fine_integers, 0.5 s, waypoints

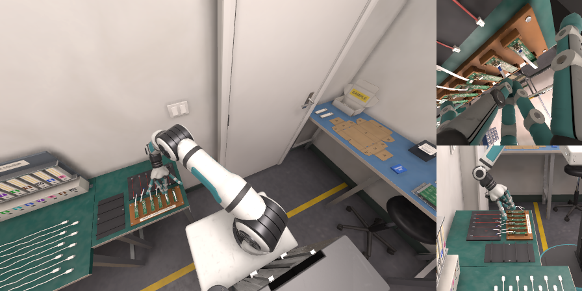R 468 300 870, -67 8 -74, -74 5 67, 0, tips 0 -5 150, 99 -32 140, 6 5 151, -6 5 151, -99 -32 140. Base. Camera 13 158 1731, 58 -26 -77, -40 -92 0
46838,29951,87004,17420,-18794,-7529,0,0,-491,14961,9937,-3208,14033,574,546,15086,-552,525,15069,-9920,-3244,14037,0,0,0

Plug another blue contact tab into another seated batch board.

47227,29344,87604,17635,-18844,-7695,0,0,511,14503,10386,-3347,13650,-158,-179,14671,116,-141,14686,-10365,-3395,13674,2,96,2
